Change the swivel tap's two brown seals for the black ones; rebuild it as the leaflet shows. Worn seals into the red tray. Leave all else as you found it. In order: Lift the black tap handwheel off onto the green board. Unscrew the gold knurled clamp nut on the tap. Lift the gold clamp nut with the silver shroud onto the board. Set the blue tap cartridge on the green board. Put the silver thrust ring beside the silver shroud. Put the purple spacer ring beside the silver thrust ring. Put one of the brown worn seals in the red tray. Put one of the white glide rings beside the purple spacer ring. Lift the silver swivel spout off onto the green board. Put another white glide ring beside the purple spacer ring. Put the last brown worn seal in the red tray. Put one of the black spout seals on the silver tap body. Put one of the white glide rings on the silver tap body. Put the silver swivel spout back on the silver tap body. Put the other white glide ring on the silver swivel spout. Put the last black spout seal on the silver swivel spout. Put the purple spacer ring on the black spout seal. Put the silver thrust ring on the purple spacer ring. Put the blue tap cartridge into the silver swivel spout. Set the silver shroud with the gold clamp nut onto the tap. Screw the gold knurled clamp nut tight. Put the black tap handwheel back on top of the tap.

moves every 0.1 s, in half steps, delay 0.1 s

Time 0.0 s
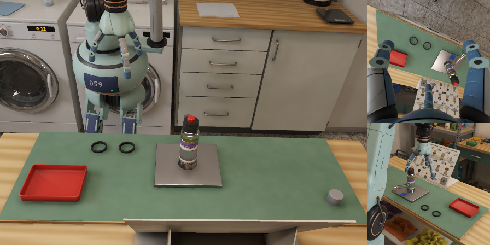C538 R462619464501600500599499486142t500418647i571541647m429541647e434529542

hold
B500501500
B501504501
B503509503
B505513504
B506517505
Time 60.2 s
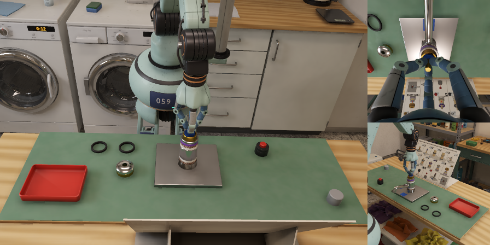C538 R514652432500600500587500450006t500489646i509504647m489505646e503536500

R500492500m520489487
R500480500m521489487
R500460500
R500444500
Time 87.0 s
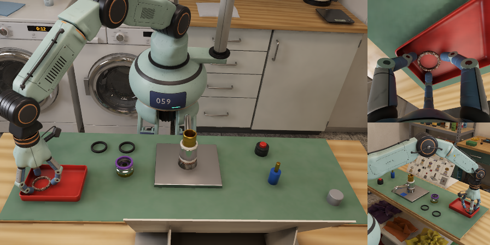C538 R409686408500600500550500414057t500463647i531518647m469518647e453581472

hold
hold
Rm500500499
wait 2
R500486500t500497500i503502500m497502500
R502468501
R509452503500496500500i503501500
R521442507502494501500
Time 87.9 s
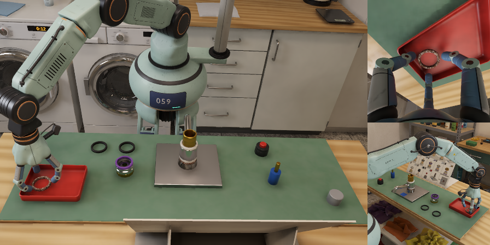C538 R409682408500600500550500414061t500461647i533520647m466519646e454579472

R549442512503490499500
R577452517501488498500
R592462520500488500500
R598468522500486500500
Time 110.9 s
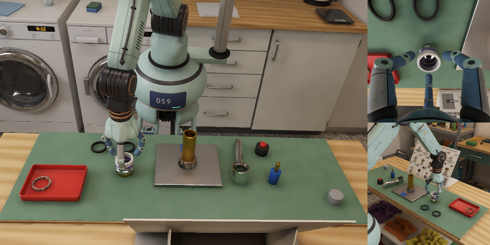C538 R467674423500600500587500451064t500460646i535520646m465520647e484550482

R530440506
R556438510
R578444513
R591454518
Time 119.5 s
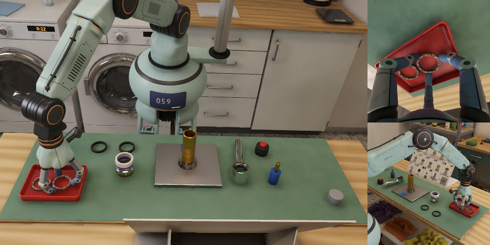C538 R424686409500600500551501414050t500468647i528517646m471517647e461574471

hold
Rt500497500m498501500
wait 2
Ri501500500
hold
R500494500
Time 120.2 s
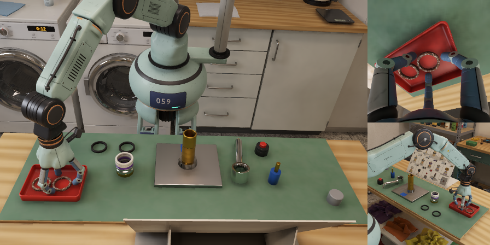C538 R424686409500600500551501414058t500463647i532518646m467518647e461574471

R500482500
R500474500
R500470500
R500476500
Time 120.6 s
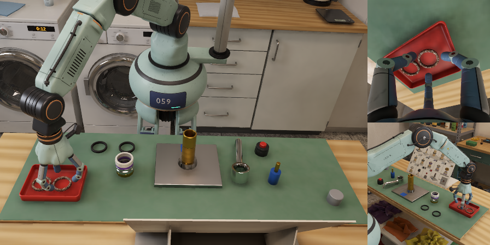C538 R424682409499600500551500414058t500463647i532518646m467518647e461573472

hold
R500498500
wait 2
Rt500498501i502501501m499501501
Rt500487503i511507503m489507502
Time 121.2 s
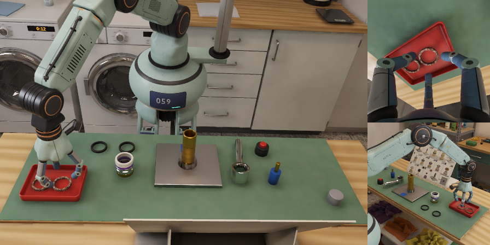C538 R424679409500600500551501414058t500463647i532518646m467518647e462571473

Rt500471503i525515503m475515503
Rt500464500i532519500m467519499
Rt500470497i529516497m472516497
hold
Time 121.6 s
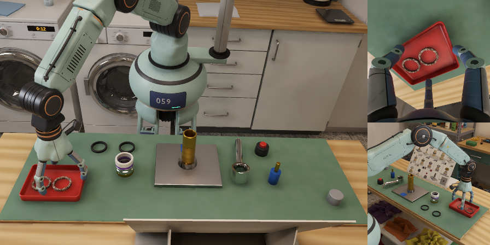C538 R424679409500600500551501414122t500431650i559534650m440534650e462571473

Rt500490498i508504498
Rt500495499
hold
Rt500501500
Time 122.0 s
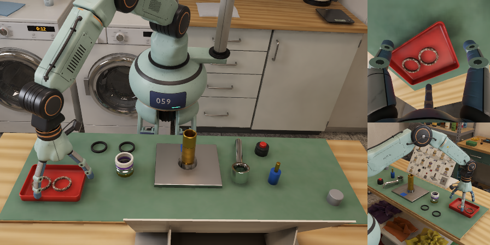C538 R424679409500600500551501414142t500417647i571541647m430540647e462571473

R501494503500498500500t500513500i489494500m510494500
R502482507500494500500t500513500
R511476525500488500500t500511499i491495499m509495499
R524478548501480498500t500507499i492495499m509495499
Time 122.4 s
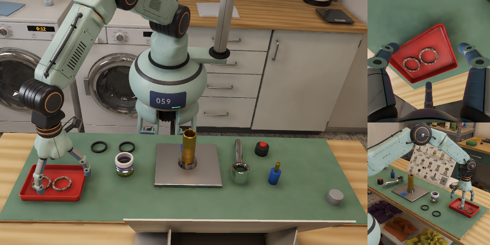C538 R424677410499600500553500415126t500429647i561535647m439535647e462569473

R533484570501476498500t500506500i491495500m510495500
R538494582500474500500t500505500i490494500m510494500
R540504587500472500500t500506500i490494500m511494500
R542512588501470498500t500507500i490494500m510494500
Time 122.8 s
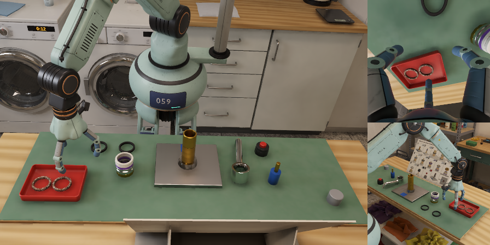C538 R432675426499600499568500427105t500436647i551529647m450529647e467557481

R542516584503472499500t500508500i490494500m510494500
R538520576503474499500t500508500i490494497m510494496
R532524563501476498500t500509500i490494493m510494492
R521526545500482500500t500509500i495497497m505497496
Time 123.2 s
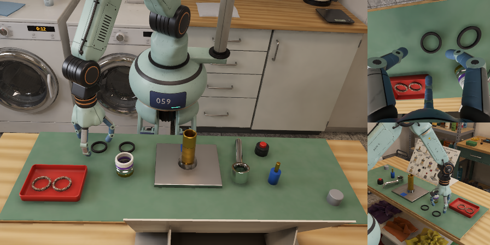C538 R441678443500600500582500443079t500446647i539522645m463522645e471548488

R512526527502490501500t500510499i496498495m503498496
R506520513503494499500t500512493
R503514505501496498500t500501500i496498498m504498498
R501510503500496500500t500504501i493496497m507496497
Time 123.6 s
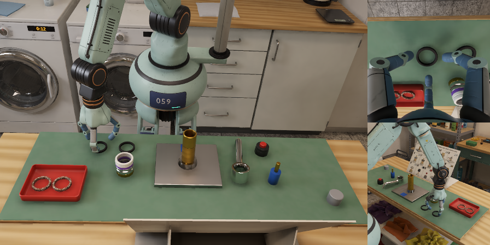C538 R443683449500600500586500449061t500459643i533519639m467519639e471548489

R500506500t500503497i500500499m500501500
Rt500505497i498499499m501499499
Rt500505497i497499499m502499499
R500500500t500500498i502501501m497501501
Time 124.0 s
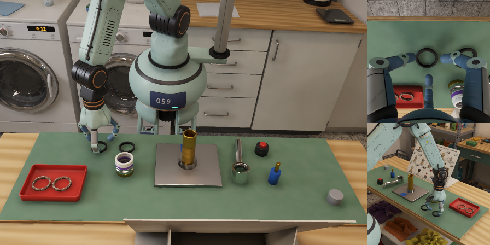C538 R443684449500600500587500451054t500463642i529517638m471517638e470549488

Ri503502501
R499506502t500499498
R497516503
R495522503
R496522501
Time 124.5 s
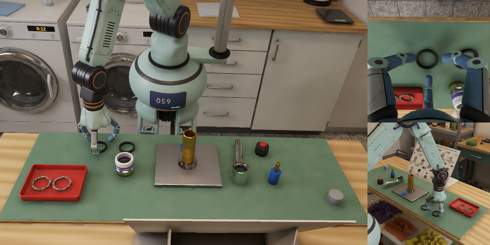C538 R443686449500600500587500451058t500463639i532519639m468518639e470549487

R498514499t500500499
R500506500
hold
Rt500499501
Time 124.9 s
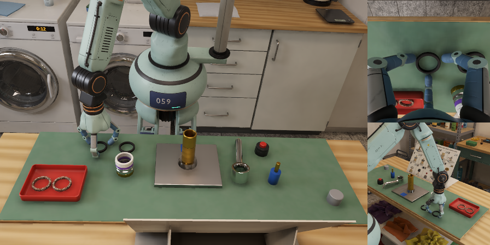C538 R443689449500600500587500451058t500463638i532519639m467518639e469551485

hold
R500506500t500504497i496498494m505498494
R500514500t500506494
R502520501i496498495
R503518499i496497498m504498498
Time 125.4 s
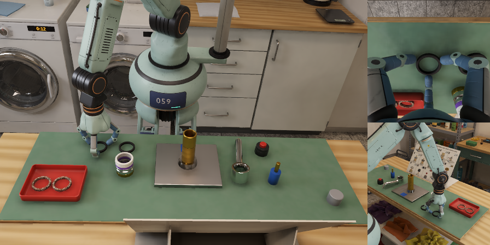C538 R442690449499600500587501451051t500465635i528517634m472516634e468552485

R503514499t500503499i500500501m499500500
Rt500503500i501500501m500500501
R503512499t500502503i498499499m502499499
Rt500503503i495497498m506498498
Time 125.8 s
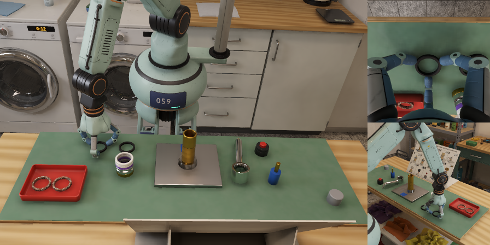C538 R442691449499600500587500451050t500466633i528516633m472516632e468553484

hold
hold
R504504499m504498499
R503496499
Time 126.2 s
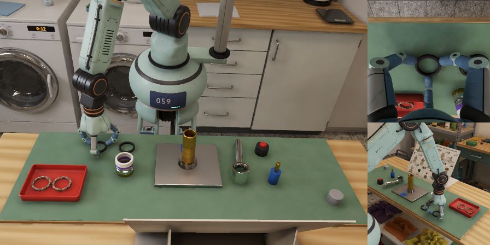C538 R442691449499600500587501451048t500466634i527516632m473516632e468553484

R503488499
R504478499
R515458499498504499500t500504499i496498499
R530442493500510500500m503498499
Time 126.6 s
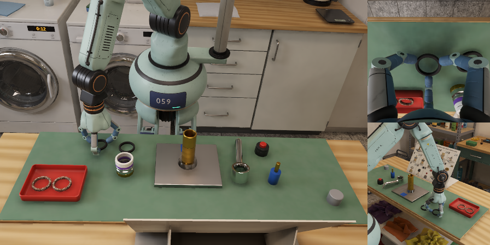C538 R443687449500600500587500450048t500466636i527515632m473515632e469551486

R555440487500512500500
R578444482500514500500
R589450479501514498500
R592452476501514498500
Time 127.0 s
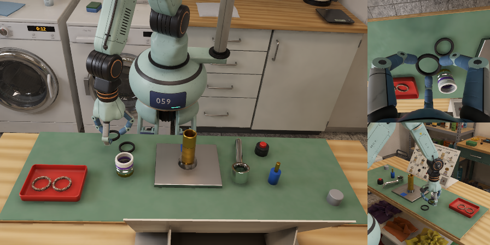C538 R457674446499600500582500442048t500467636i527515632m473515632e479542492

R592456476500514500500
R594458477500516500500
R596458479501516498500
R594458479501514498500
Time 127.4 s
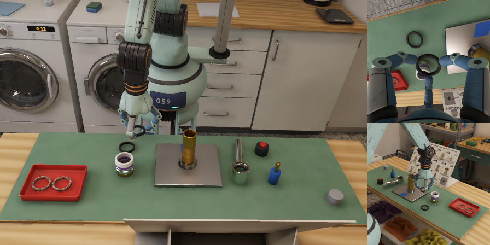C538 R475666441499600500575501434048t500467636i527515632m473515632e489537497

R592458476501514498500
R592460476501514498500
R594462477498514499500
R592468478498514499500
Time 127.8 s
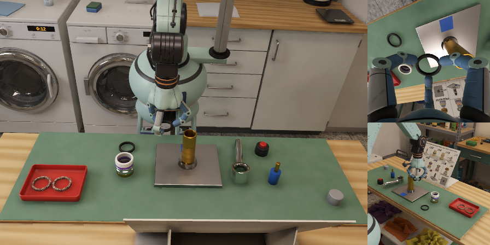C538 R498655435499600500567501425048t500467636i527515632m473515632e497535501

R575482483501512498500
R555498487501508498500
R533510490501506498500
R516514495
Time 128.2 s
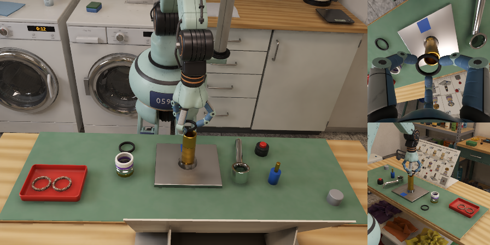C538 R513652432499600500560500420048t500467636i527515632m473515632e502536500

R507512498
R503508499
R500504500
hold
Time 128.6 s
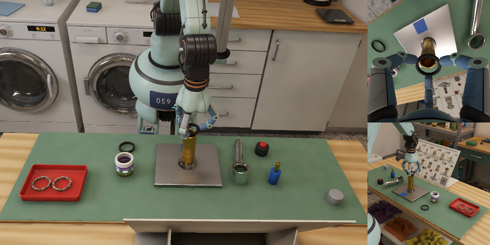C538 R515655431500600500560500420048t500467636i527515632m473515632e503537498

hold
R498506499507502504500
R496510499516498510500
R499512497513484506500
R501512498506470500500
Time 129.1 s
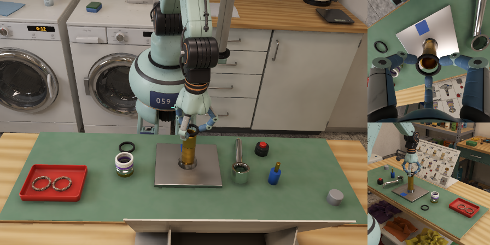C538 R514656432497600506560507420048t500467636i527515632m473515632e504539495

R499508502503464497500
R499504502501462496500
R502504501501462496500
R502506501501462496500
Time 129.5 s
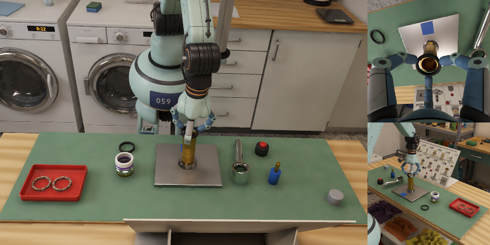C538 R514658432496600508578508438048t500467636i527515632m473515632e505540493

R500506500501462496500
R500506500501462498500
R500506500501462498500
R502508501503462497500
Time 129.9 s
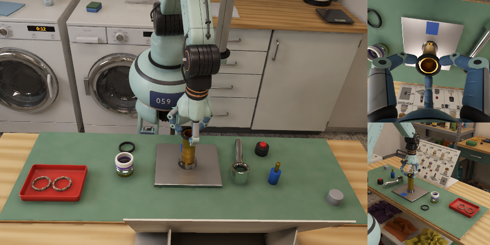C538 R514659431496600508593507464048t500467636i527515632m473515632e505540493

R500518500503466497500
R500530500501470498500
R500538500501476498500
R500544500501484498500
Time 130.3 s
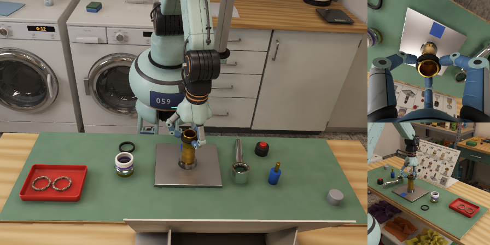C538 R515663432496600508599505490048t500467636i527515632m473515632e505542490

R500548500
R500546500
R500542500
R500538500
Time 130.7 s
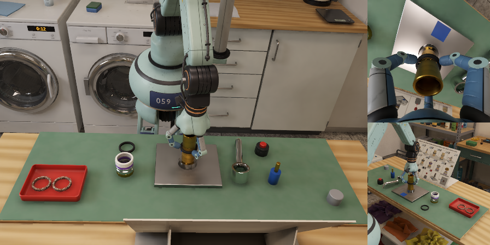C538 R515673432496600508600504497048t500467636i527515632m473515632e506547485

R500528500
R500516500
R500508500
hold
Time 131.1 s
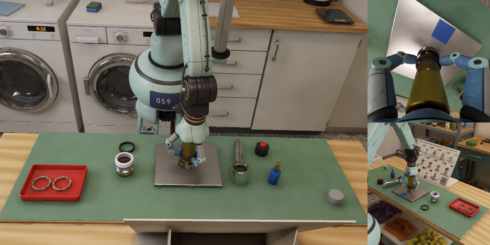C538 R515679432496600508600504497048t500467636i527515632m473515632e507550482

hold
hold
Rt500499502i498499502m501500502
Rt500491507i508505510m491505510
Rt500473511i526515515m474515515
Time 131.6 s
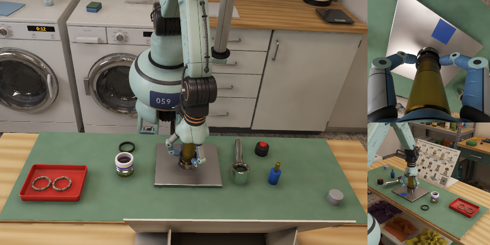C538 R515680432496600508600504497049t500465638i527516634m472516634e507550481

Rt500460509i537521512m464521512
Rt500467503i534520504m467520504
Rt500482499i520512499m480512499
Rt500489498i509506498m490506498
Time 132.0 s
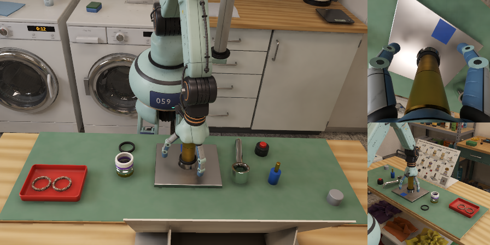C538 R515680432496600508600504497133t500426648i565538648m435537648e507550481

Rt500495499
Rt500497500
Rt500498500i501500500
R500492500t500512500i490494500m511494500
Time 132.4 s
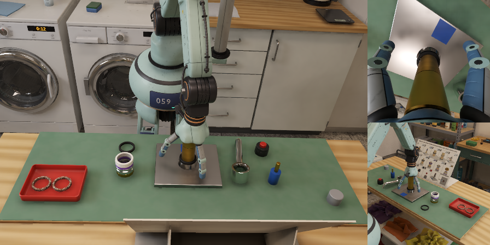C538 R515680432496600508600504497142t500419647i570541647m429541646e507550481

R500478500
R500462500i491495499m510494499
R500444500t500506499i492495499m509494499
R500434500t500505500i491494500m510494500
